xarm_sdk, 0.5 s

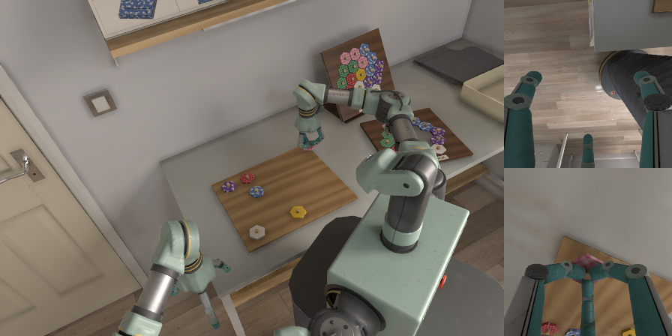R 510 -443 855, 0 0 -100, -85 52 0, 8, tips 0 -13 132, 10 5 132, -10 5 132. L 375 253 959, 0 0 -100, 0 -100 0, 142, tips 0 82 147, 71 -41 147, -71 -41 147. Base. Camera -57 435 1781, 51 -50 -70, -78 -61 -14
right.set_servo_cartesian([509.7, -442.8, 855.0, -179.8, 0.0, -121.7])
right.set_gripper_position(46)
right.move_thumb(0.0, -13.0, 132.0)
right.move_index(10.1, 5.4, 132.1)
right.move_middle(-9.6, 5.3, 132.3)
left.set_servo_cartesian([375.3, 252.5, 958.6, 179.9, 0.1, 0.0])
left.set_gripper_position(850)
left.move_thumb(0.0, 82.0, 146.6)
left.move_index(71.1, -41.0, 146.5)
left.move_middle(-71.1, -41.0, 146.5)
base.move(0.0, 0.0, 0.0)

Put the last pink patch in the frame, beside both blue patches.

right.set_servo_cartesian([410.1, -553.1, 862.1, -180.3, -0.1, -125.2])
right.set_gripper_position(0)
right.move_thumb(0.0, -8.4, 129.5)
right.move_index(3.2, 1.6, 127.6)
right.move_middle(-1.9, 1.3, 127.8)
left.set_servo_cartesian([374.9, 251.8, 958.9, 179.9, 0.0, 0.0])
base.move(-0.1, -0.1, 0.0)
